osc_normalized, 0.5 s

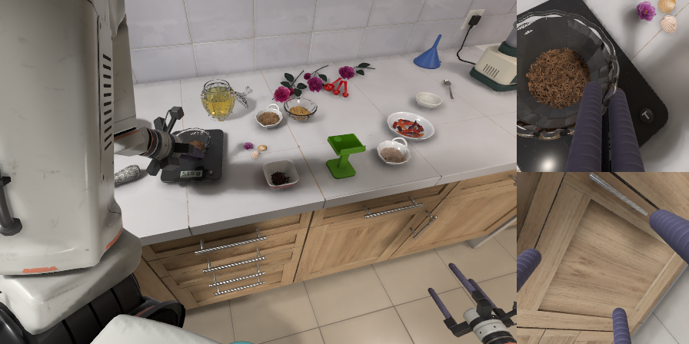R 645 -306 634, 80 53 -29, 50 -85 -17, 116. L 467 458 910, 68 -10 -73, 15 -95 27, 10. Camera 121 40 1410, 57 35 -74, 53 -85 0

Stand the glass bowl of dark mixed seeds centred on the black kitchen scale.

[0.000, 0.000, 0.000, 0.000, 0.000, 0.000, -1.00, 0.002, -0.006, -0.001, 0.011, 0.004, 0.011, 0.45]
